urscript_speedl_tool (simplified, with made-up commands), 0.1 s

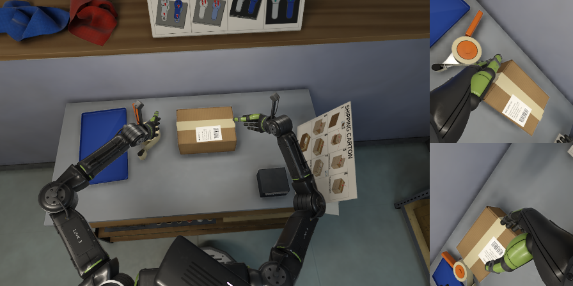R 117 996 601, -87 41 25, 48 71 52, 83, tips 16 0 125, 21 97 125, 4 98 125, -13 97 122, -28 98 105. L -166 994 572, 84 46 30, 55 -64 -54, 28, tips 56 -104 74, 27 -141 100, 4 -153 102, -17 -145 97, -40 -124 84. Base. Camera 1237, 1 90 44, 100 -1 0

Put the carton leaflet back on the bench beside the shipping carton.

right: speedl(in_tool([0.034, 0.079, -0.259, -0.36, 0.21, 0.06]), a=5)
right: rq_move(83)
right: set_thumb([-0.003, 0.040, 0.001])
right: set_index([-0.003, -0.040, -0.001])
right: set_middle([0.000, -0.050, 0.000])
right: set_ring([0.000, -0.049, 0.000])
right: set_little([0.002, -0.037, 0.012])
left: speedl(in_tool([-0.090, -0.032, -0.183, 0.44, -0.47, 0.73]), a=5)
left: rq_move(183)
left: set_thumb([0.000, 0.000, 0.000])
left: set_index([0.000, 0.000, 0.000])
left: set_middle([0.000, 0.000, 0.000])
left: set_ring([0.000, 0.000, 0.000])
left: set_little([0.000, 0.000, 0.000])
set_base([0.000, 0.000, 0.00])
